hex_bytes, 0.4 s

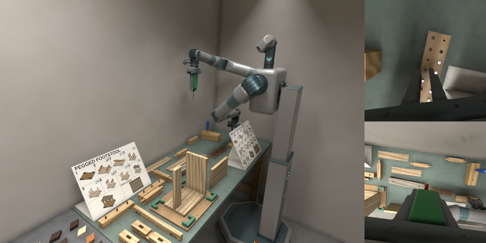R 90 253 1620, -1 100 0, 61 1 79, 42. L 496 759 1853, 0 100 0, 96 0 -26, 20. Base. Camera 823, 0 31 95, 100 -1 0

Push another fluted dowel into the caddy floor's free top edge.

804801802800800800C0E7FE80688E800800800D85800800800
